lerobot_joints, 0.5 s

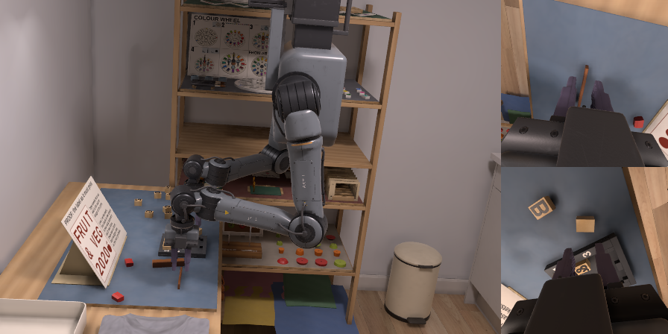R joints -1 12 -44 105 50 -100 100, 333 -99 70, 0 0 -100, -97 26 0, 33. L joints -15 9 -13 116 27 -100 82, 329 229 88, 0 0 -100, 100 6 0, 26. Torso joints 640. Base. Camera 158 1669 920, -1 -94 -33, -100 -2 8
{"right_j1.pos": -1.4, "right_j2.pos": 11.5, "right_j3.pos": -44.0, "right_j4.pos": 105.2, "right_j5.pos": 50.4, "right_j6.pos": -99.6, "right_j7.pos": 99.7, "right_grip.pos": 35, "left_j1.pos": -15.4, "left_j2.pos": 8.6, "left_j3.pos": -13.3, "left_j4.pos": 115.8, "left_j5.pos": 27.0, "left_j6.pos": -99.9, "left_j7.pos": 82.1, "left_grip.pos": 28, "t1.pos": 640.5, "forward.pos": 0.0, "left.pos": 0.0, "turn_left.pos": 0.0}

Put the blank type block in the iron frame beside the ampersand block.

{"right_j1.pos": -3.6, "right_j2.pos": 14.8, "right_j3.pos": -43.4, "right_j4.pos": 108.7, "right_j5.pos": 55.2, "right_j6.pos": -100.0, "right_j7.pos": 105.8, "right_grip.pos": 45, "left_j1.pos": -15.4, "left_j2.pos": 8.6, "left_j3.pos": -13.4, "left_j4.pos": 115.7, "left_j5.pos": 27.0, "left_j6.pos": -99.8, "left_j7.pos": 82.1, "left_grip.pos": 28, "t1.pos": 640.9, "forward.pos": -0.1, "left.pos": 0.2, "turn_left.pos": 0.0}
